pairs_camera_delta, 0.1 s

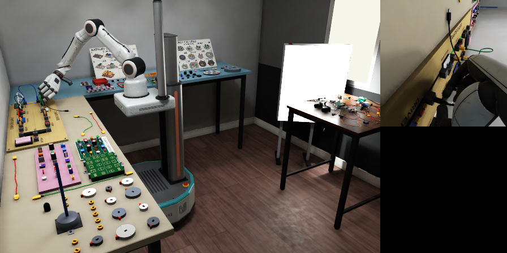R -996 -176 2045, -72 69 -8, 47 40 -79, 5, tips 24 47 154, 25 86 156, 9 62 100, -14 57 93, -30 56 84. Base. Camera 1516, -2 -92 -39

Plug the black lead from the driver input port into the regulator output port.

position x=+1 y=+0 z=+0 grip=-1 thumb thumb_x=+0 thumb_y=-1 thumb_z=+0 index index_x=+0 index_y=+1 index_z=+0 middle middle_x=+0 middle_y=+0 middle_z=+4 ring ring_x=+0 ring_y=+0 ring_z=+0 little little_x=+0 little_y=+0 little_z=+0 | base forward=+0 left=+0 turn_left=+0.0
